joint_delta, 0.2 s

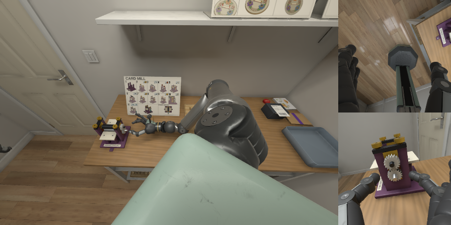R joints 45 69 -113 104 55 9 158, 520 -255 119, 83 56 -5, 55 -82 -12, 52, tips 0 -36 145, 23 93 136, 0 33 147, -23 92 137. L joints 133 21 -130 83 -74 41 -126, 595 192 373, 0 0 -100, 0 -100 0, 126, tips 0 76 145, 23 -74 147, 0 -74 147, -23 -74 147. Torso joints 818. Base. Head -54 48. Camera 102 -65 703, 39 -54 -75, -81 -59 0

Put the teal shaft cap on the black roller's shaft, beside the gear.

R516599473552440540481501t500500500i500508494m500500500r500509493 L500499500499500501499500 T499 B500500500
